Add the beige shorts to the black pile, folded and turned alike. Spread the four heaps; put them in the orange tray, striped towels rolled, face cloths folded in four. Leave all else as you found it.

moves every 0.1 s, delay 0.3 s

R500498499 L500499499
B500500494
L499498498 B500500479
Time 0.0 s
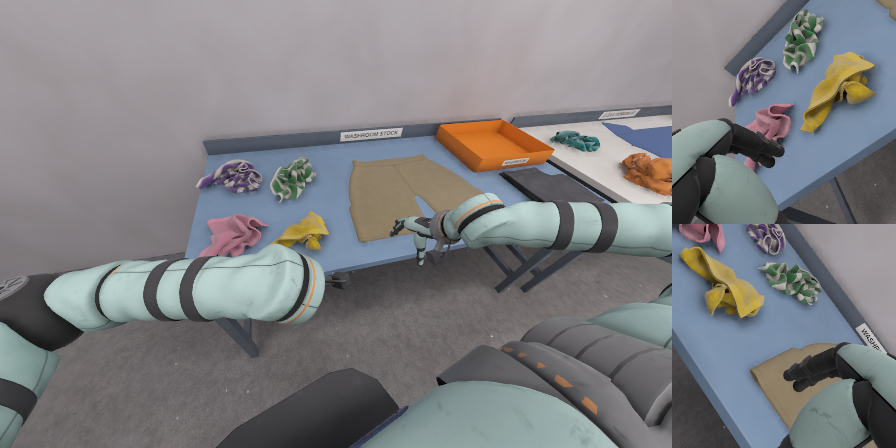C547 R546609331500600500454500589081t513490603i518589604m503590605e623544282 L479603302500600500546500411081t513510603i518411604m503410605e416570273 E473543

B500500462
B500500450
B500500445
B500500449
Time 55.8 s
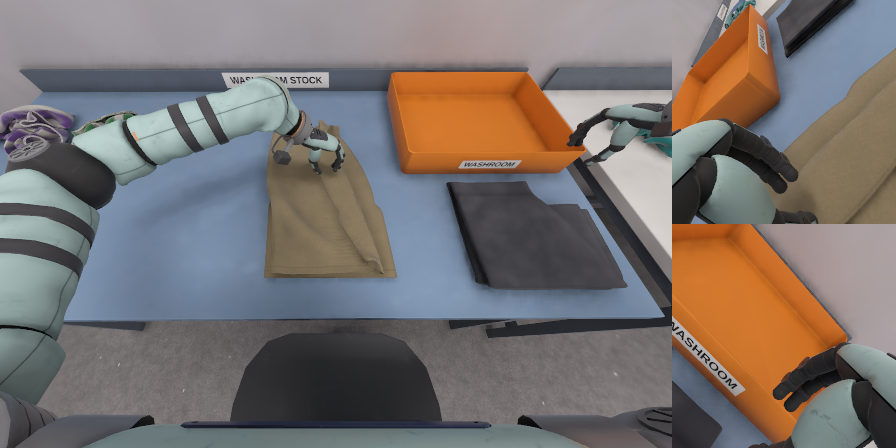C561 R619580333500600500500500600040t513513605i518566606m503565605e631529237 L493604344500600500405500468026t512480605i518441605m504441606e410559297 E500549

L499507499
L499506499
L499503500
L499500499
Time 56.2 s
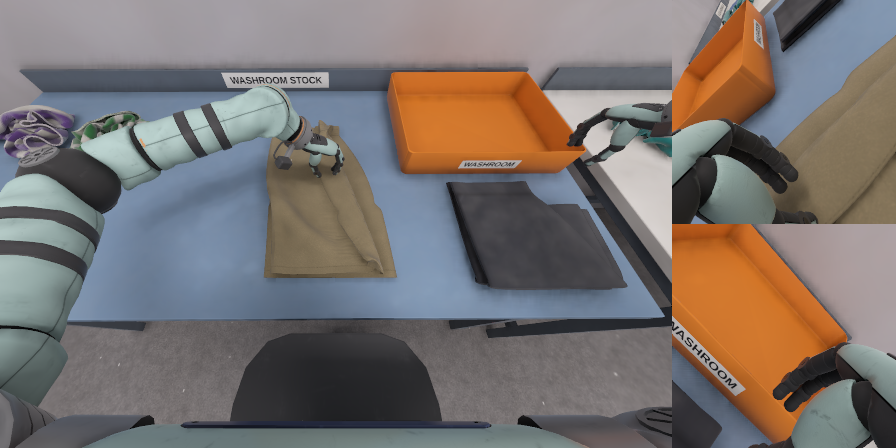C561 R619580333500600500500500600040t513513605i518566606m503565605e631529237 L493608344500600500405500468026t512480605i518441605m504441606e411561296 E500549

hold
hold
L499501499
L499503499
L499504499
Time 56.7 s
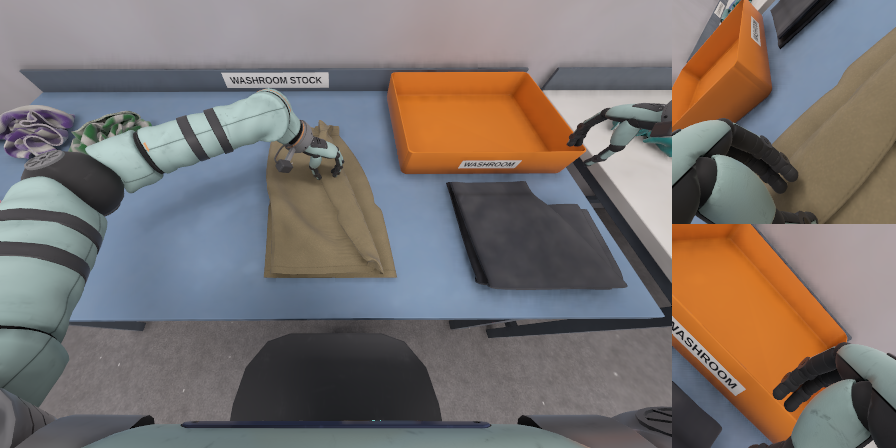C561 R619580333500600500500500600040t513513605i518566606m503565605e631529237 L493610344500600500405500468026t512480605i518441605m504441606e411562296 E500549

L499505499
L498505499
L498504499
L499504499
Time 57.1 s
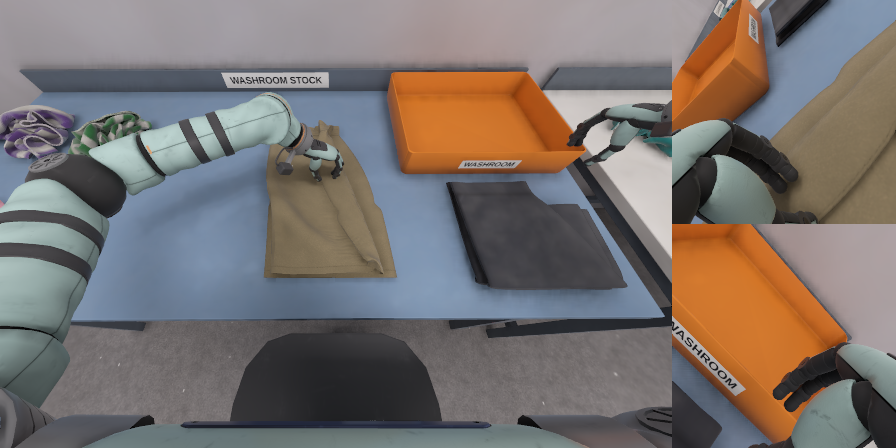C561 R619580333500600500500500600040t513513605i518566606m503565605e631529237 L493612344500600500405500468026t512480605i518441605m504441606e411563296 E500549

L499504499
hold
hold
hold
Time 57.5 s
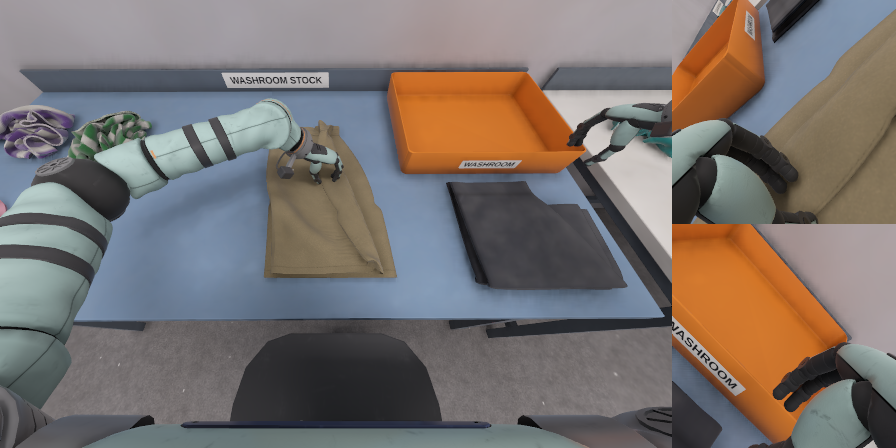C561 R619580333500600500500500600040t513513605i518566606m503565605e631529237 L493615344500600500405500468026t512480605i518441605m504441606e411565296 E500549

Lt500495500i500503501m500505500
Lt500494500i500504501m500506500
Li500505500m500506500
Lt500495500i500507500m500506500
Lt500496500i500507500m500506500
Lt500495500i500506500m500506500
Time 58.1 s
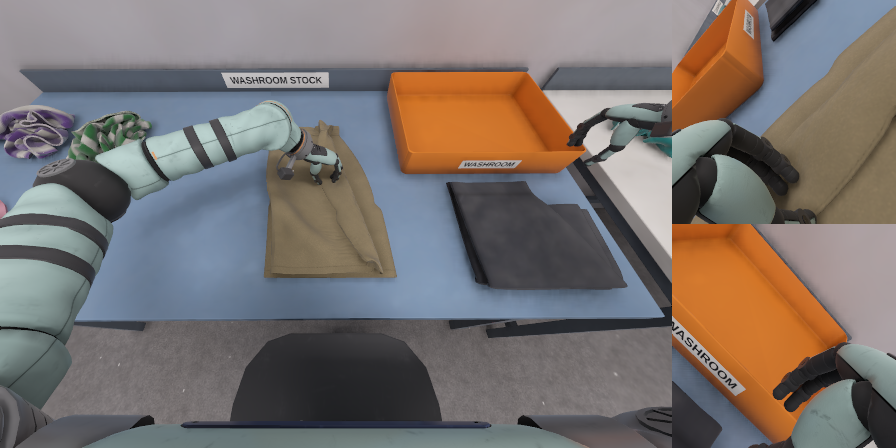C561 R619580333500600500500500600040t513513605i518566606m503565605e631529237 L493615344500600500405500468021t513477605i518443606m504444606e411565296 E500549

Lt500495500i500507499m500506499
Lt500495500i500507499m500506499
Lt500495500i500506500m500506500
Lt500495500i500505500m500505500
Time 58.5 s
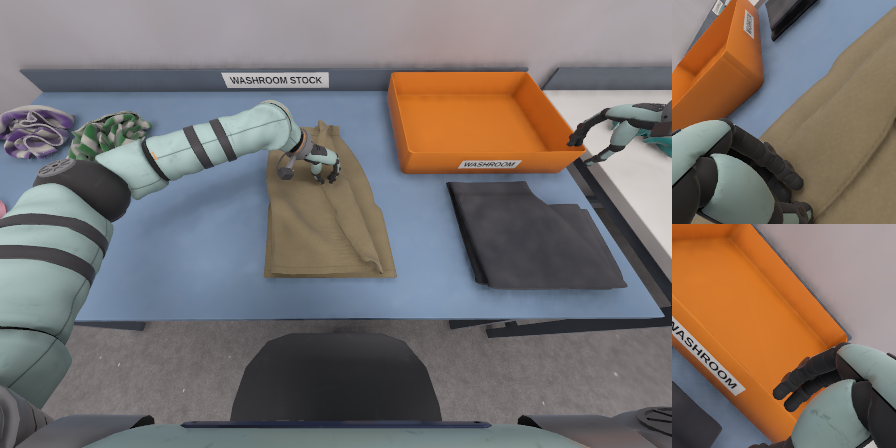C561 R619580333500600500500500600040t513513605i518566606m503565605e631529237 L493615344500600500405500468008t513472605i518450606m504451606e411565296 E500549

Lt500495500i500505499m500505500
Lt500494499i500505498m500505499
Lt500493499
Lt501492498i499505498m500502499
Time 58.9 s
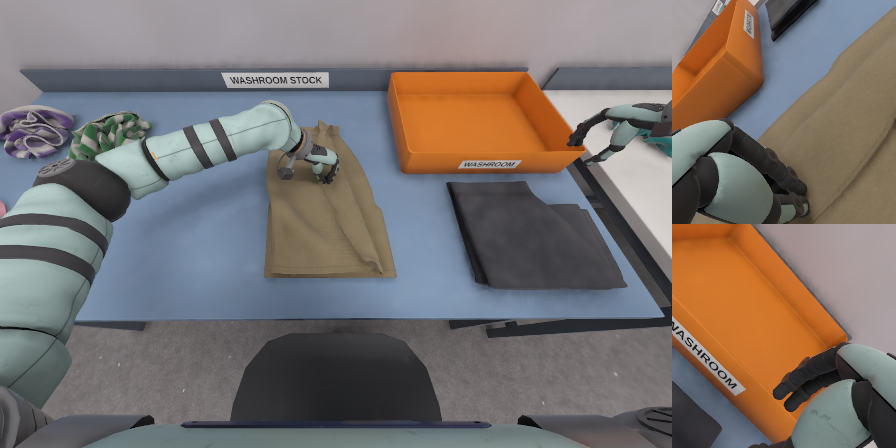C561 R619580333500600500500500600040t513513605i518566606m503565605e631529237 L493615344500600500405500468000t513467605i518456606m504458606e411565296 E500549

Lt501488496i498508497m500503498
Lt502484493i498511495m500504497
hold
Li499512495
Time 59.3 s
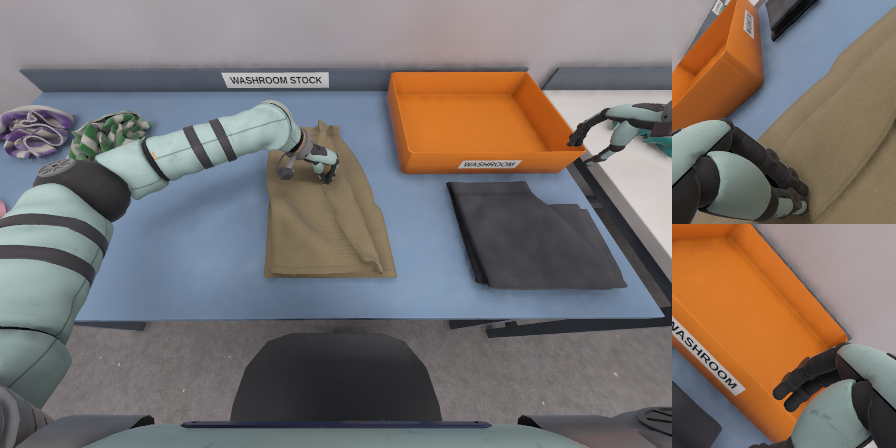C561 R619580333500600500500500600040t513513605i518566606m503565605e631529237 L493615344500600500405500468000t512465606i519458605m504460606e411565296 E500549

hold
hold
Lm501505498
hold
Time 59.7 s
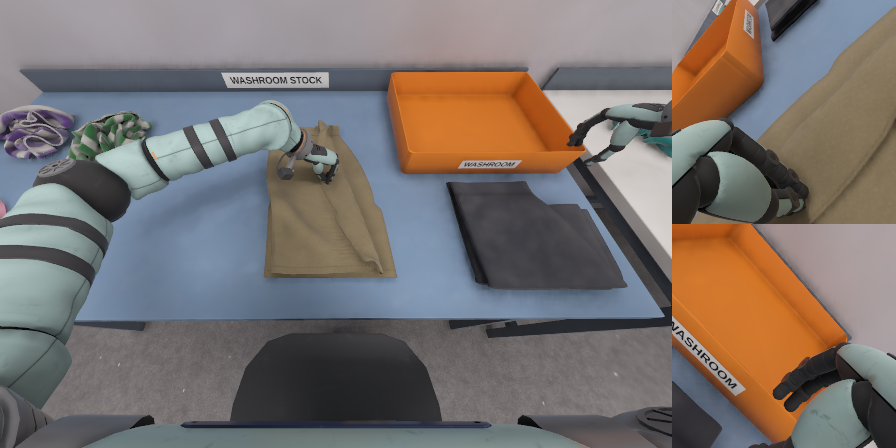C561 R619580333500600500500500600040t513513605i518566606m503565605e631529237 L493615344500600500405500468000t512462604i519459605m503460605e411565296 E500549

hold
hold
Lt503486495
hold
hold
Lt503485494
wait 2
L501495499
L502492500
L503490500
L504490500
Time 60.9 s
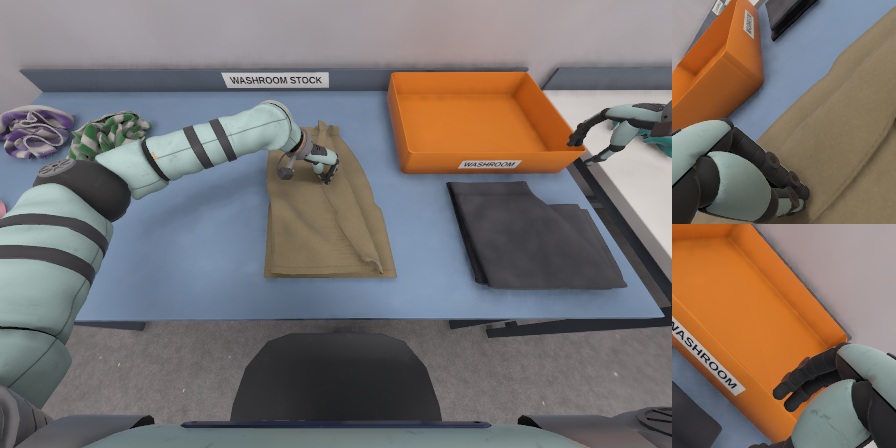C561 R619580333500600500500500600040t513513605i518566606m503565605e631529237 L493615344500600500405500468000t511463604i519461605m503461605e411565296 E500549

L504490500
L503491500
L503491499t501500500i499498501m500498500
L504490499
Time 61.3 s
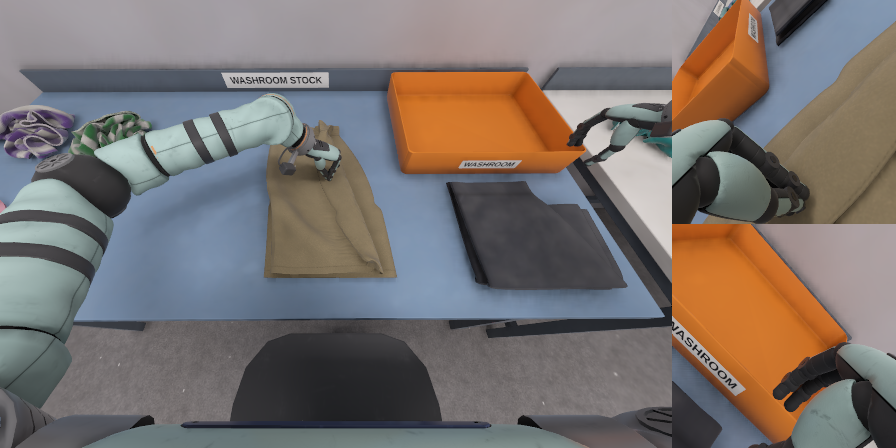C561 R619580333500600500500500600040t513513605i518566606m503565605e631529237 L494612345500600500405500468000t511463604i519461605m503461605e412563297 E500549

L504490500
L503491500
hold
L500497499
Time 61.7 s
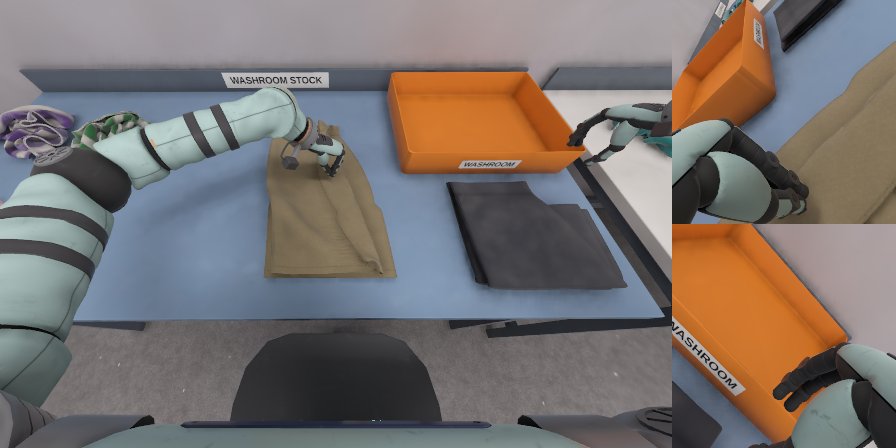C561 R619580333500600500500500600040t513513605i518566606m503565605e631529237 L496608345500600500405500468000t512464605i518458605m503459606e414561298 E500549

hold
hold
hold
hold
hold
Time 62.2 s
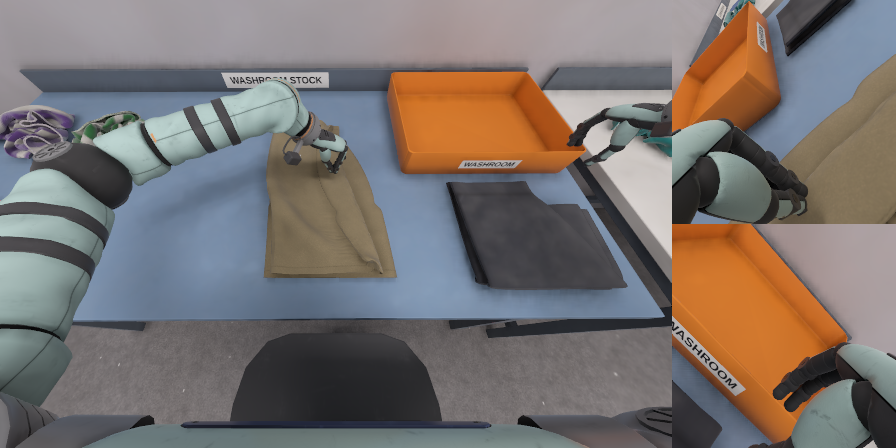C561 R619580333500600500500500600040t513513605i518566606m503565605e631529237 L497606345500600500405500468000t512465605i518458605m503459606e415560298 E500549

hold
Lt501499499
hold
Lt501498499
Lt501497499m500500499
Lt501496499i500501499
hold
Lt501496499m500501500
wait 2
Lt501497499
Li501499500
hold
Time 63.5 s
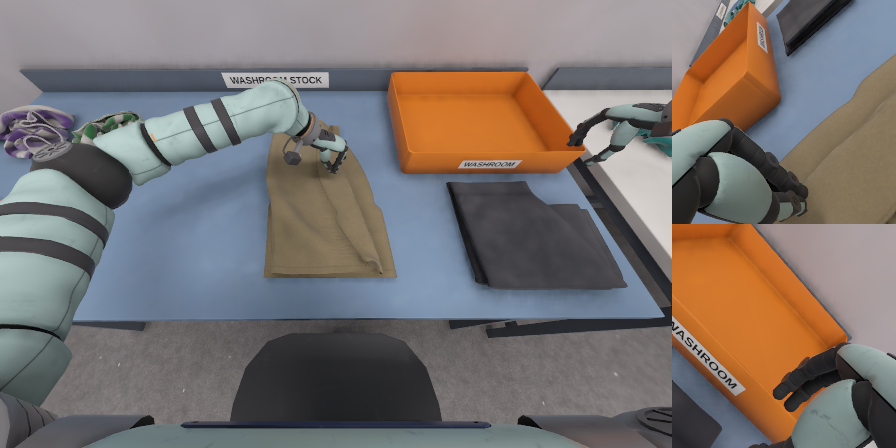C561 R619580333500600500500500600040t513513605i518566606m503565605e631529237 L497606345500600500405500468000t511465605i519459605m503459605e415560298 E500549

hold
Lt500498499i500498500m501500500
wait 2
Lt500497499i500499500
Lt500496499
Lm499501499
hold
Li501499500
Lt500497499
Li501498500
Lt500498499m501500500
hold
L498498503500499500500t500500499i500496501m500498500
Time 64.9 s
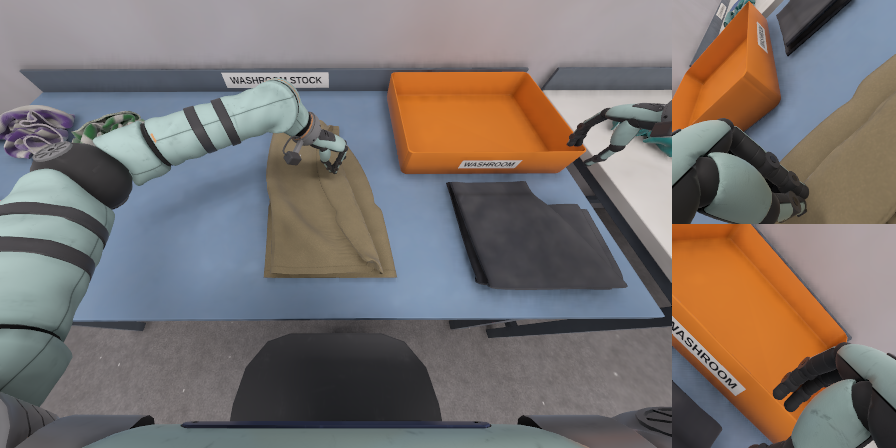C561 R619580333500600500500500600040t513513605i518566606m503565605e631529237 L497606345500600500405500468000t511465604i519460605m503459605e415560298 E500549

L495498509500498500500t500509500i501488502m500490501
L494498513500498500500t500519500i501478502m500479502
L494498514500498500500t501521500i501476501m500484500
L494498514500497500500t501515500i500483499m500486500
L494498513i499491498m500493499
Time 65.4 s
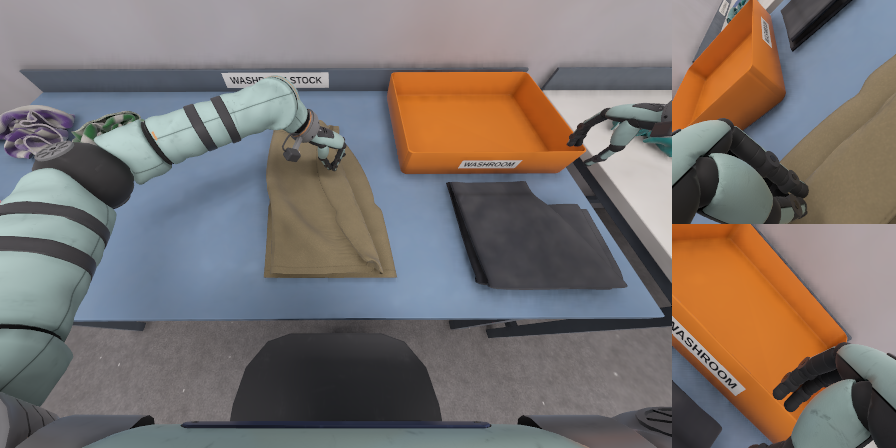C561 R619580333500600500500500600040t513513605i518566606m503565605e631529237 L496606348500600500406500466001t511469604i519456606m503454605e415560298 E500549

L494498513501498500500i499497499
L493498514501497500500
L493498514t500499500i499500500
L494498514500498500500i499501500
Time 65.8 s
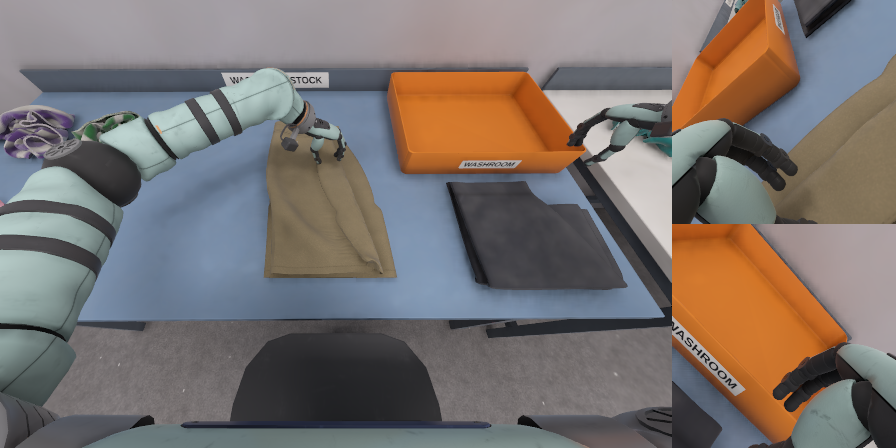C561 R619580333500600500500500600040t513513605i518566606m503565605e631529237 L494606355500600499407499463038t512486604i519435606m503437605e417560299 E500549

L494498514501497500500t501499500
L494497514501497500500
L494497514
L494498513500498500500
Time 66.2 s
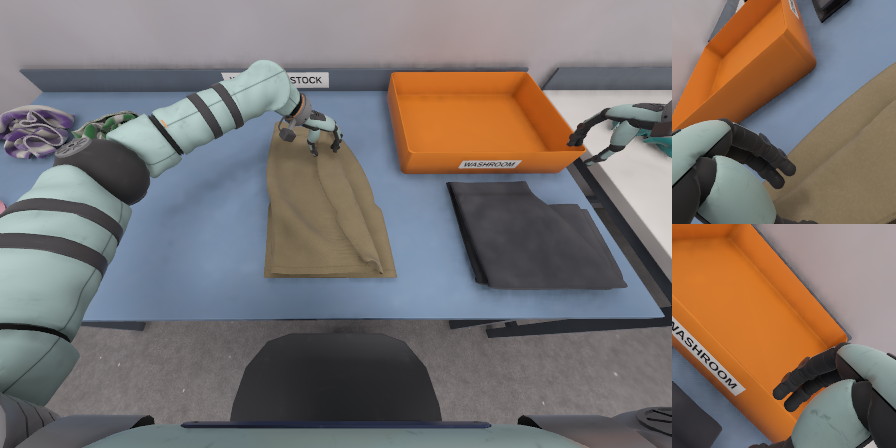C561 R619580333500600500500500600040t513513605i518566606m503565605e631529237 L491606362500600499408499460038t512486604i518435606m504436605e420560300 E500549

L495501510
L498504504501499500500
L499506500
L499508499
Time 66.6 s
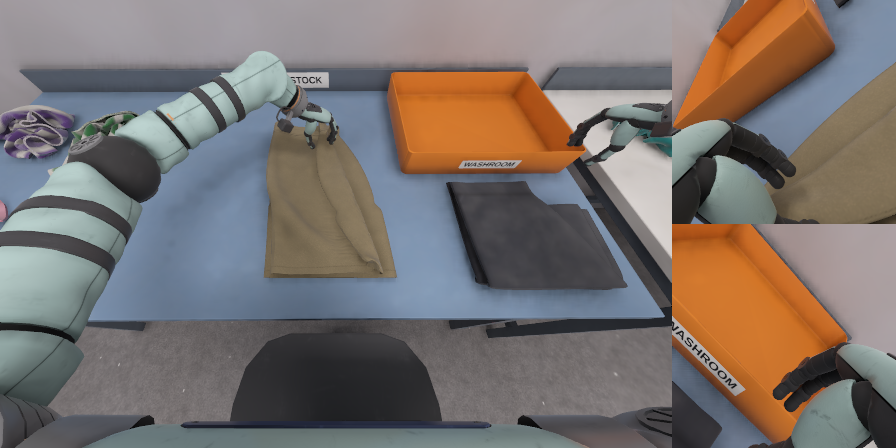C561 R619580333500600500500500600040t513513605i518566606m503565605e631529237 L489605368500600499410499457038t513486604i518436606m504436605e424560301 E500549

L499508500
L500507500
L500507499
L499507499
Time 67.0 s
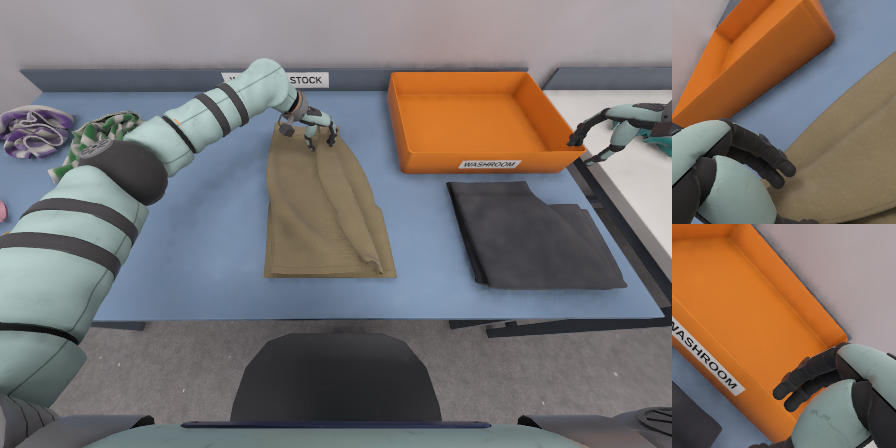C561 R619580333500600500500500600040t513513605i518566606m503565605e631529237 L489609369500600500410500457038t513486604i518436606m504436605e426562301 E500549

L499507499
L500508499
L500506499
hold
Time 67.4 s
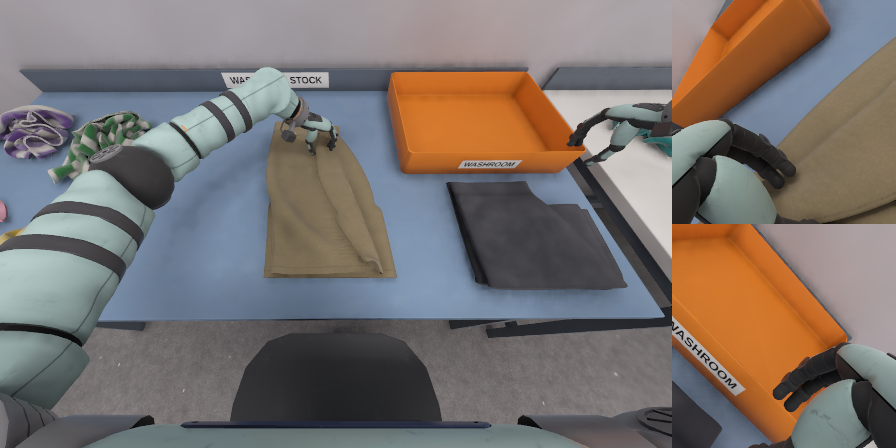C561 R619580333500600500500500600040t513513605i518566606m503565605e631529237 L489613370500600500410500457038t513486604i518436606m504436605e427564301 E500549

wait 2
Lt500496500i500507499m500505500
hold
Lt500496500i500506500m500505500
Lt500496500i500504500m500505500
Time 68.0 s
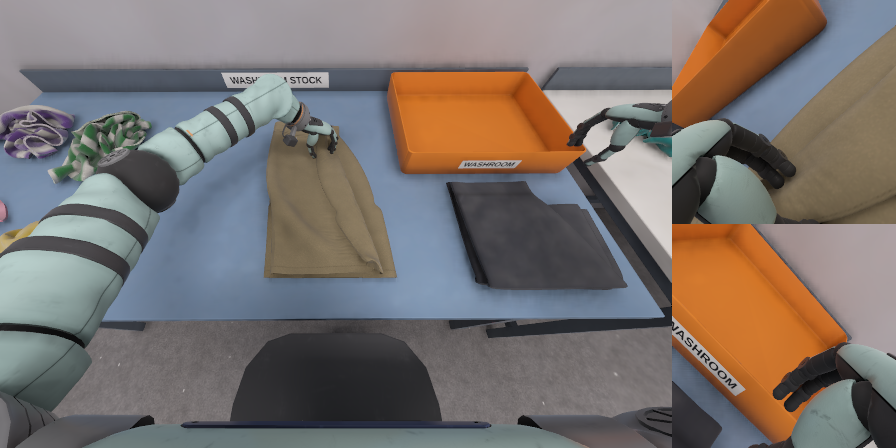C561 R619580333500600500500500600040t513513605i518566606m503565605e631529237 L489616370500600500410500457038t513486604i518436606m504436605e428565301 E500549

Li500504500m500505500
Lt500496500i500505500m500505500
Lt500496500i500505500m500505500
Lt500496500i500505500m500505500
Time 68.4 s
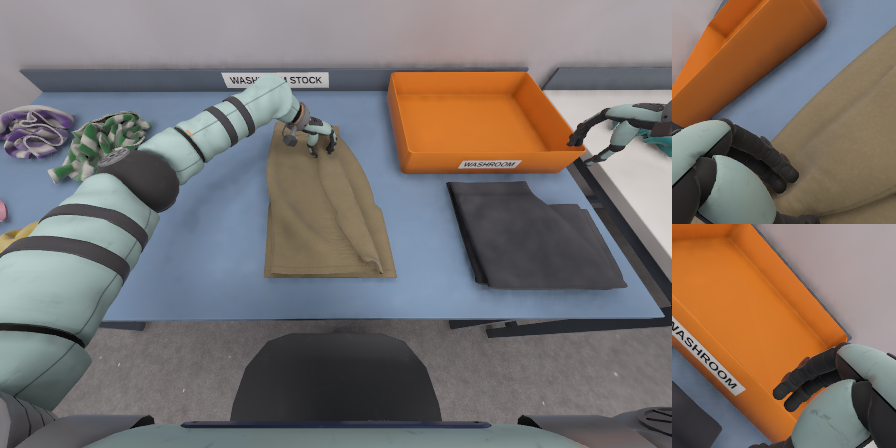C561 R619580333500600500500500600040t513513605i518566606m503565605e631529237 L489616370500600500410500457028t513482604i518442605m504441605e428565300 E500549

Lt500496500i500505500m500505500
Lt500496500i500505500m500506500
Lt500496500i500505500m500506500
Lt500495500i500506500m500506500
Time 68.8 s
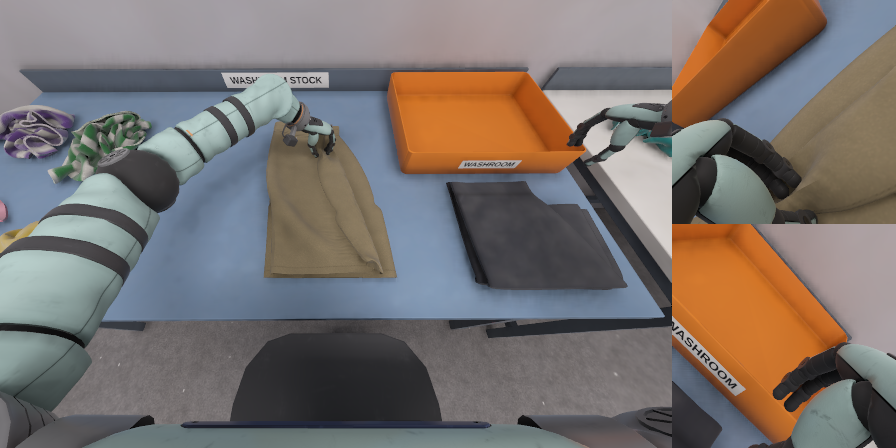C561 R619580333500600500500500600040t513513605i518566606m503565605e631529237 L489616370500600500410500457018t513478604i518448605m504447606e428565301 E500549

Lt499495500i500506500m500506500
Lt499495500i500506499m500506499
Lt499494500i500507498m500507499
Lt500493500m500506499
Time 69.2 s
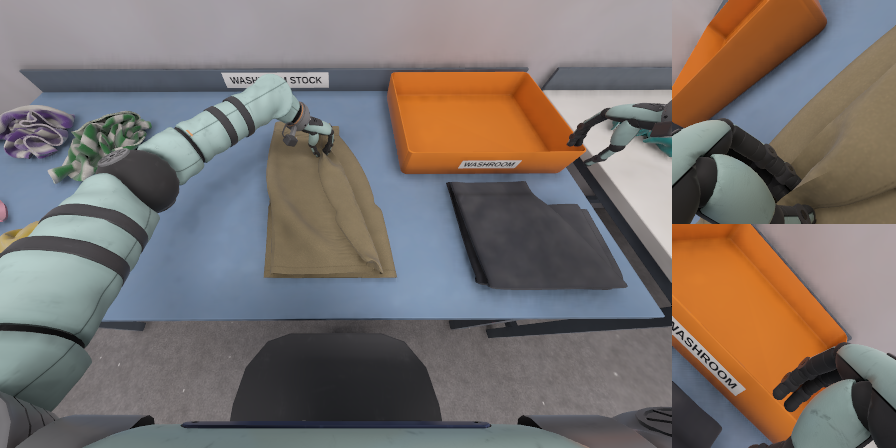C561 R619580333500600500500500600040t513513605i518566606m503565605e631529237 L489616370500600500410500457009t513475605i518453606m504453606e428565301 E500549

Lt500496499i500502499m500502499
Lt501489497i499506498m500504498
Lt501484494i498510496m501507496
Lt501481493i498513495m501508496
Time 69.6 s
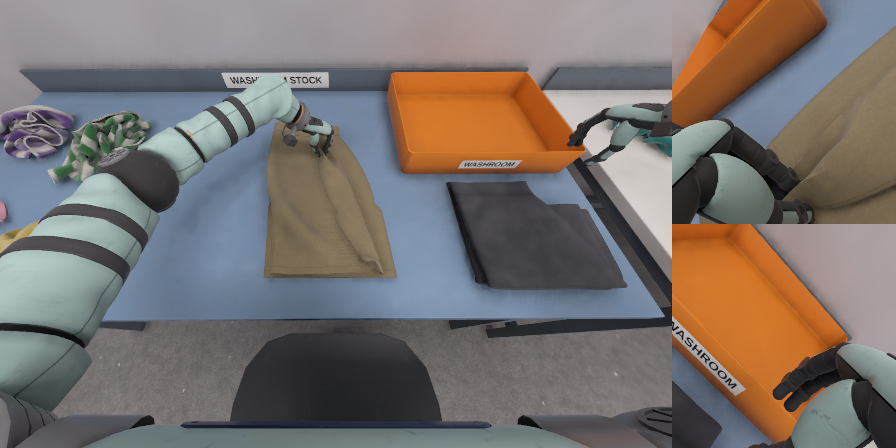C561 R619580333500600500500500600040t513513605i518566606m503565605e631529237 L489616370500600500410500457003t513473606i518457606m503458606e428565301 E500549

hold
hold
Lt502481494
hold
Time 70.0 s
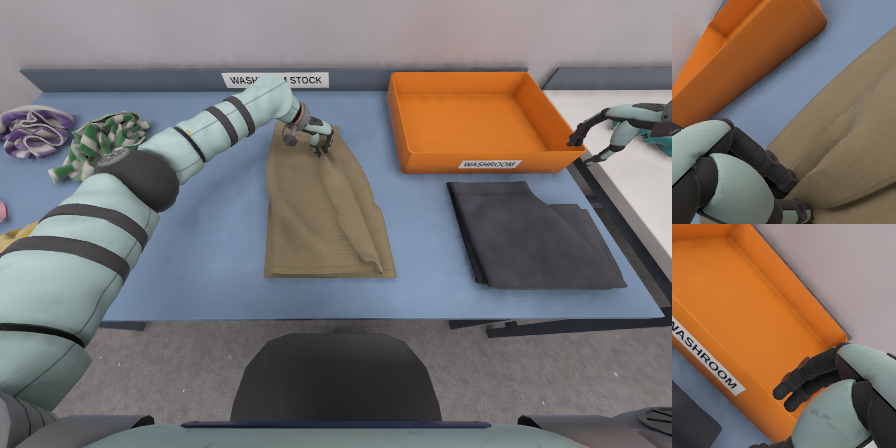C561 R619580333500600500500500600040t513513605i518566606m503565605e631529237 L489615370500600500410500457001t512472605i517458606m504458606e428565301 E500549

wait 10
L500495499
L502491499
L503490499
L504490499
L504490499
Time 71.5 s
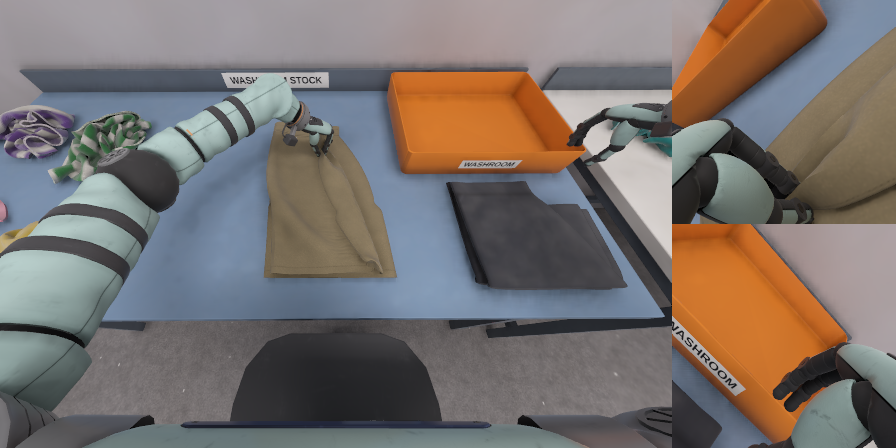C561 R619580333500600500500500600040t513513605i518566606m503565605e631529237 L490615370500600500410500457001t512472605i517459605m504458606e428565301 E500549

L503489499
L503489498e504492502
L503490498
L502490499
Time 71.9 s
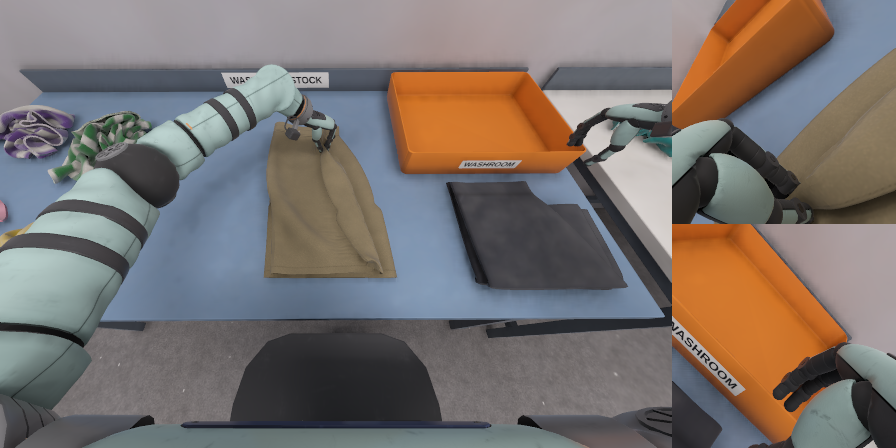C561 R619580333500600500500500600040t513513605i518566606m503565605e631529237 L492611370500600500410500456001t512472605i517459605m504458606e429563301 E500549

L503490499
L502493499
hold
hold
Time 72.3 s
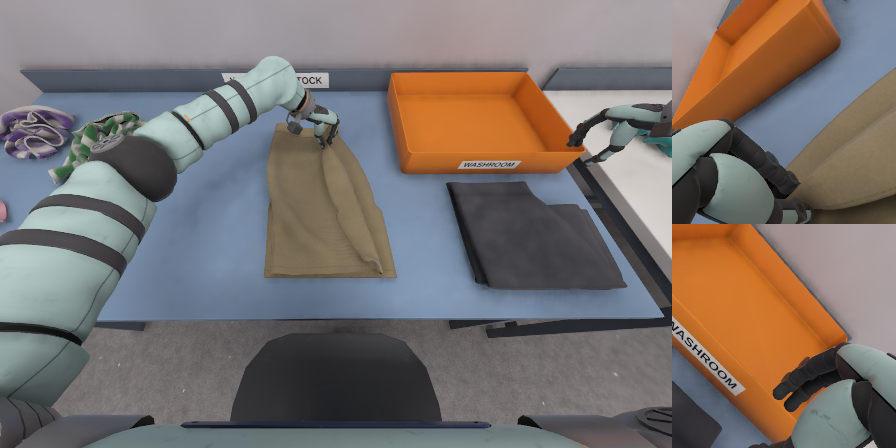C561 R619580333500600500500500600040t513513605i518566606m503565605e631529237 L493607370500600500410500456001t512472605i517459605m504458606e430560302 E500549

hold
hold
L502500498500500503500
L506501498500500507500
L508501498500500508500
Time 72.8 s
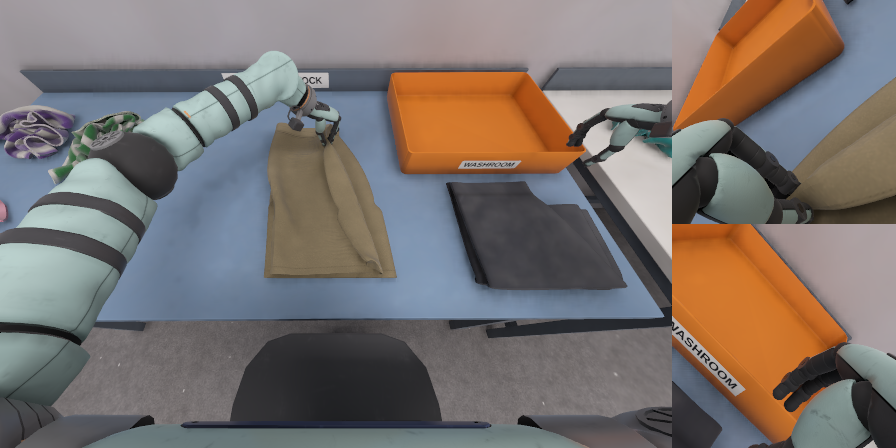C561 R619580333500600500500500600040t513513605i518566606m503565605e631529237 L494606370500600500410500457001t512472605i517459605m504458606e430559302 E500549

L507501498500500509500
L507500498500500509500
L507501498500500509500
L507501498500500508500
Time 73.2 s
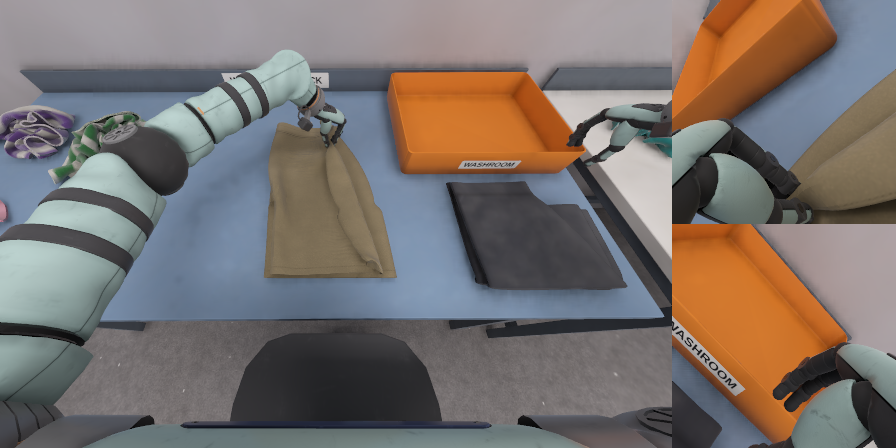C561 R619580333500600500500500600040t513513605i518566606m503565605e631529237 L496607370490599500410491457001t512472606i517459605m504459606e435558303 E500549

L506501497501500507500
L503499498501500505500
hold
L499498498
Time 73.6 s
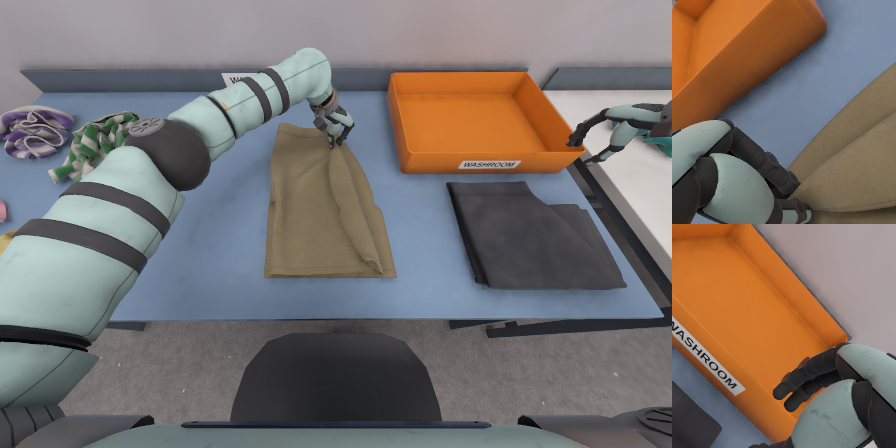C561 R619580333500600500500500600040t513513605i518566606m503565605e631529237 L499609370477597499412479457001t512472606i517459605m504459606e444555303 E500549

hold
hold
hold
L495499498500500497500
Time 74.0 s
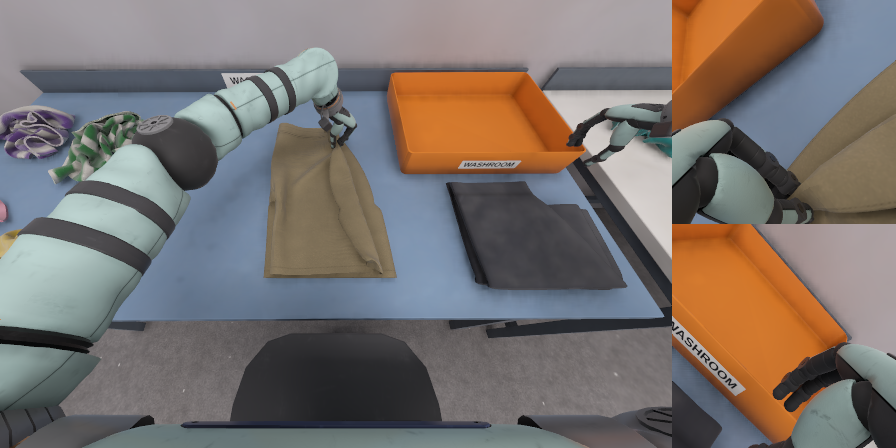C561 R619580333500600500500500600040t513513605i518566606m503565605e631529237 L500609370474597500413476457001t512472606i517459605m504459606e447555303 E500549

L490500498500500494500
L488501498500500493500
L488501498500500493500
L489501498500500493500
L489500498500500493500
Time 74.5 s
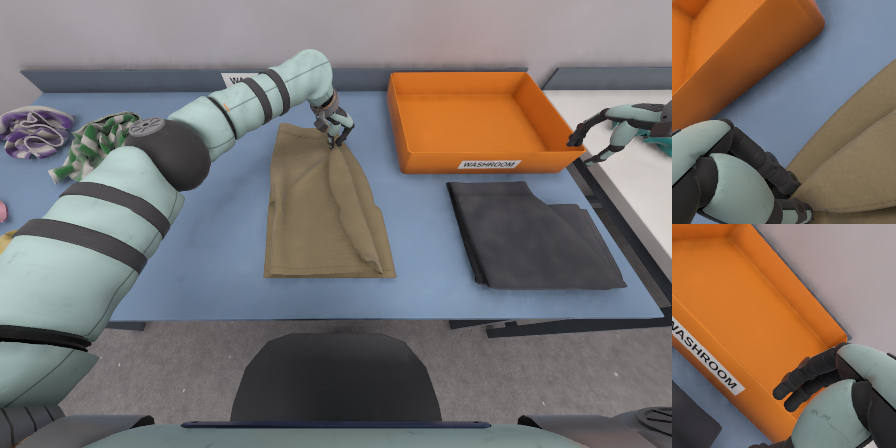C561 R619580333500600500500500600040t513513605i518566606m503565605e630529237 L499609370477597500412479457001t512472606i517459605m504459606e443556303 E500549

L489500498500500493500
L489501499500500493500
L489501499500500493500
L490501498500500494500
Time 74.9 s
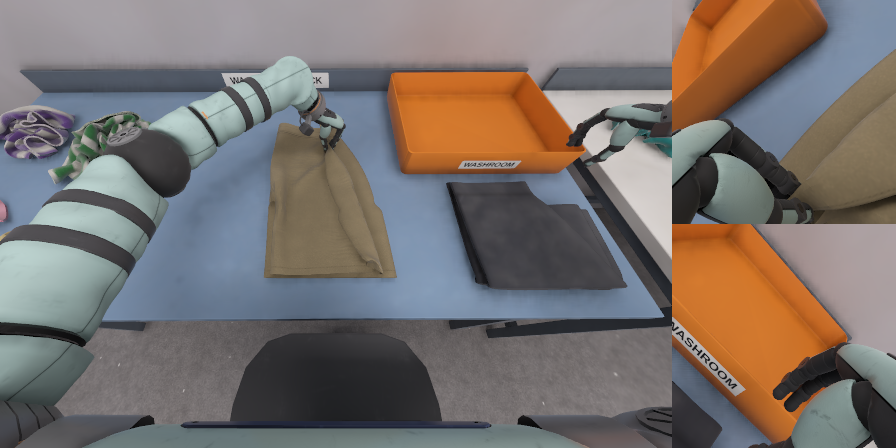C561 R619580333500600500500500600040t513513605i518566606m503565605e631529237 L494610370488599500410490457001t512472606i517459605m504459606e434559303 E500549

L493500498500500496500
L497499498
hold
L500498499
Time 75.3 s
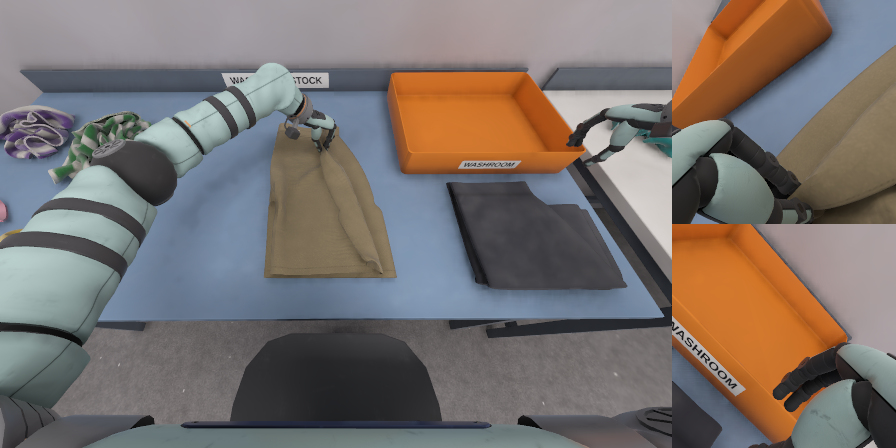C561 R619580333500600500500500600040t513513605i518566606m503565605e631529237 L490611370498600500410499457001t512472606i517459605m504459606e428562301 E500549

hold
hold
Lt501490498i500501500m499498500
Lt500514501i501477503m499475503
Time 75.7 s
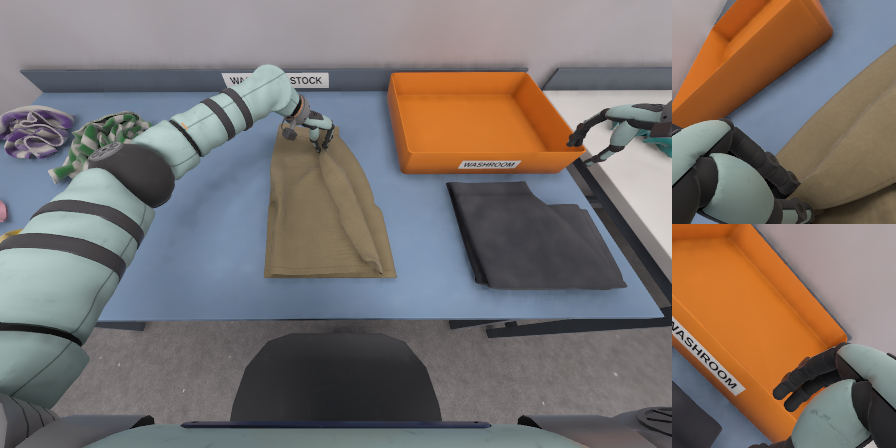C561 R619580333500600500500500600040t513513605i518566606m503565605e631529237 L490611370500600500410500457001t512472606i517459605m504459606e428563301 E500549

Lt500534499i501461501m500460501
Lt500540497i500457499m500460499
Lt500529496i500470497m501474497
Li500482496m500486497
hold
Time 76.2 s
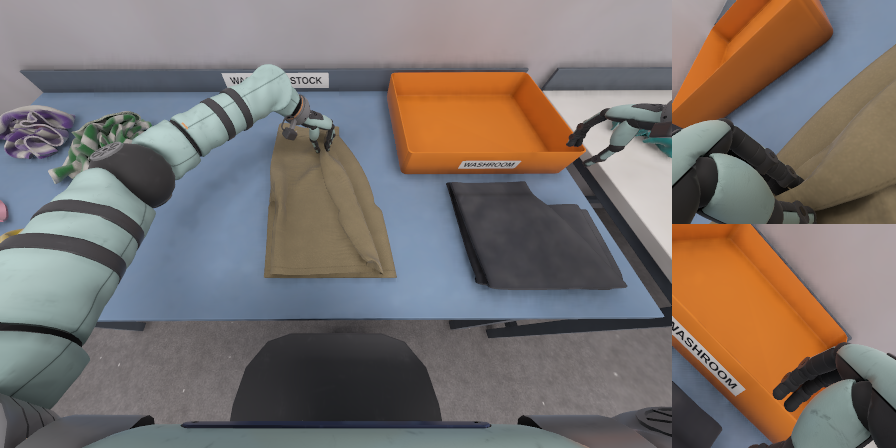C561 R619580333500600500500500600040t513513605i518566606m503565605e631529237 L490611370500600500410500457028t512482607i518443608m503439609e428563301 E500549

hold
hold
hold
hold
